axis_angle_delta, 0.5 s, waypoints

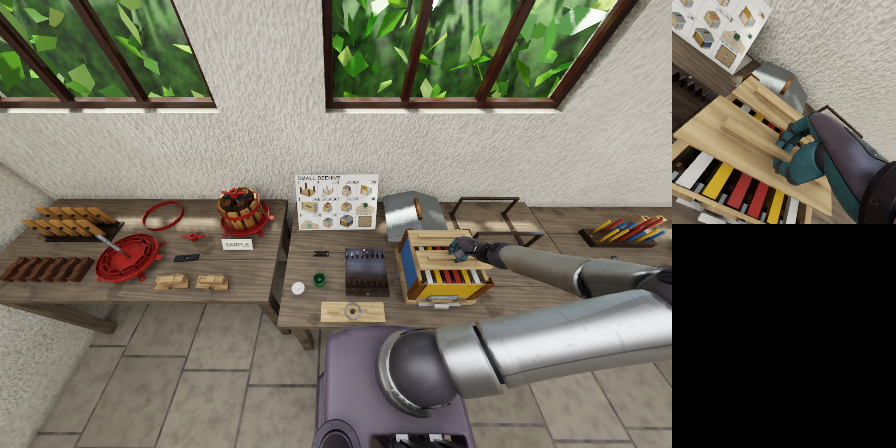R 446 -303 1006, 0 0 -100, 100 0 0, 13, tips 15 32 124, 23 60 125, 6 61 125, -10 42 56, -22 42 50. Base. Head 0 52. Camera 17 151 1760, 61 0 -79, 0 -100 0

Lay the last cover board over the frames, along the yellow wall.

position: -3.5 0.4 -2.3; rotation: -0.42 -0.71 -0.57 0.6; gripper: 0.0; thumb: 0.1 1.5 -0.5; index: -0.1 -0.8 -0.3; middle: 0.0 -0.7 -0.2; ring: 0.1 -0.1 0.0; little: 0.1 -0.1 0.0
base: 0.1 -0.1 0.0
